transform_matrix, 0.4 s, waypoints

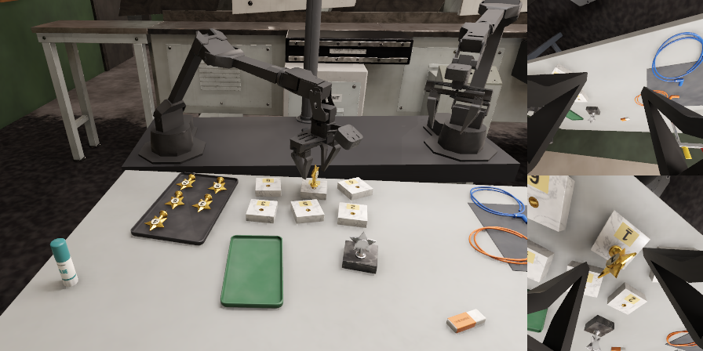R 368 -49 69, 1 0 -100, -64 77 -1, 66. L 302 287 159, 30 -22 -93, 58 81 0, 66. Camera 1206 -180 526, -87 0 -49, 1 100 0
right matrix: -0.767 -0.641 0.007 0.368 -0.641 0.767 -0.005 -0.049 -0.003 -0.008 -1.000 0.069; gripper: 0.066
left matrix: -0.757 0.580 0.302 0.302 0.538 0.814 -0.217 0.287 -0.371 -0.001 -0.928 0.159; gripper: 0.066

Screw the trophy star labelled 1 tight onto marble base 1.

right matrix: -0.448 -0.894 0.003 0.368 -0.894 0.448 -0.002 -0.048 0.001 -0.003 -1.000 0.069
left matrix: -0.757 0.580 0.301 0.302 0.538 0.815 -0.216 0.287 -0.370 -0.002 -0.929 0.159
